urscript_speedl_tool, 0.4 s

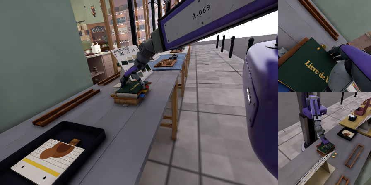R -66 246 670, 4 99 10, -93 0 37, 93, tips 15 -22 117, 21 115 113, 4 115 117, -12 114 114, -28 105 96. Base. Camera 1107, -5 39 92, 99 12 0

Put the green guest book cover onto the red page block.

speedl(in_tool([0.001, 0.000, 0.007, 0.00, 0.00, 0.00]), a=5)
rq_move(0)
set_thumb([0.005, -0.056, -0.015])
set_index([0.001, 0.044, -0.014])
set_middle([-0.002, 0.026, -0.007])
set_ring([0.000, 0.020, -0.007])
set_little([0.000, 0.000, 0.000])
set_base([0.000, 0.000, 0.000])
